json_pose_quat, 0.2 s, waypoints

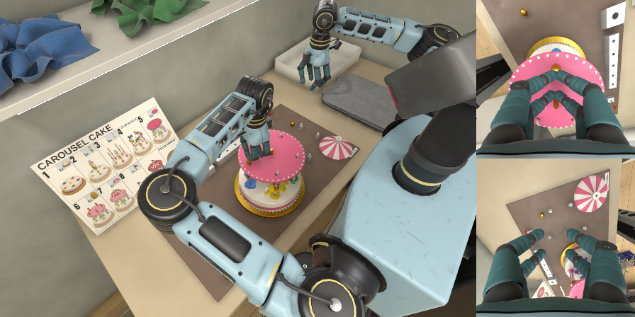R 426 -391 1118, 0 0 -100, -93 36 0, 31, tips 18 -24 131, 19 24 131, -19 24 131, -19 -24 131. L 399 -32 1085, 0 0 -100, 92 -40 0, 0, tips 19 7 131, 19 -5 131, -19 -7 131, -19 5 131. Base. Camera 108 334 1664, 43 -44 -79, -76 -65 -6
{"right": {"position": [0.426, -0.391, 1.118], "rotation": [0.001, 0.566, -0.824, 0.000], "gripper": 0.031, "thumb": [0.018, -0.024, 0.131], "index": [0.019, 0.024, 0.131], "middle": [-0.019, 0.024, 0.131], "ring": [-0.019, -0.024, 0.131]}, "left": {"position": [0.399, -0.032, 1.085], "rotation": [0.002, -0.836, -0.549, 0.000], "gripper": 0.000, "thumb": [0.019, 0.007, 0.131], "index": [0.019, -0.005, 0.131], "middle": [-0.019, -0.007, 0.131], "ring": [-0.019, 0.005, 0.131]}, "base": [0.000, 0.000, 0.000]}

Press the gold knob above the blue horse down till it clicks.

{"right": {"gripper": 0.032}, "left": {"position": [0.398, -0.032, 1.076], "thumb": [0.019, 0.004, 0.129], "index": [0.019, 0.000, 0.129], "middle": [-0.019, -0.002, 0.129], "ring": [-0.019, 0.000, 0.129]}}
